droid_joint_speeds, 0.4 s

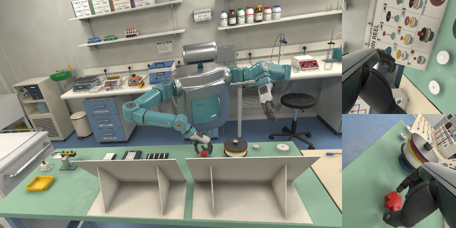R joints 98 58 -99 119 81 -43 2, 466 -153 25, 0 0 -100, 48 88 0, 30, tips 15 15 124, 15 78 125, 6 44 74. L joints 109 35 -74 101 61 -84 16, 603 149 242, 30 36 -88, -78 63 0, 96, tips 16 26 115, 22 -120 115, 4 -120 117. Torso joints 227. Base. Camera 1305 -445 715, -88 15 -44, 24 96 -14

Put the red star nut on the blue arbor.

[-0.01, 0.00, 0.00, 0.00, -0.01, 0.00, 0.00, 0.75, 0.000, 0.012, 0.001, 0.000, -0.011, 0.000, 0.000, 0.000, 0.000, 0.00, 0.00, 0.00, 0.00, 0.00, 0.00, 0.00, 0.00, 0.000, 0.000, 0.000, 0.000, 0.000, 0.000, 0.000, 0.000, 0.000, 0.000, 0.000, 0.000, 0.000]
